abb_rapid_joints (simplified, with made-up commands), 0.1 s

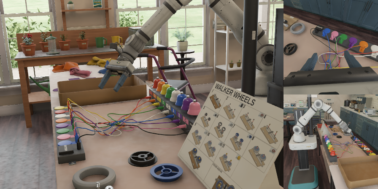R joints -77 35 99 75 35 -109, 92 673 983, -42 60 -68, 82 57 -1, 80. Torso joints 492. Base. Camera -1252 827 1302, 95 -20 -26, -22 -97 -4
MoveAbsJ [-76.8,35.4,99.0,75.3,34.7,-109.2], v10, fine, tool0;
g_MoveTo 79.9;
Set_torso [491.8];
Set_base [0.0,0.0,0.0];

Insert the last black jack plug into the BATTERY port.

Stop;
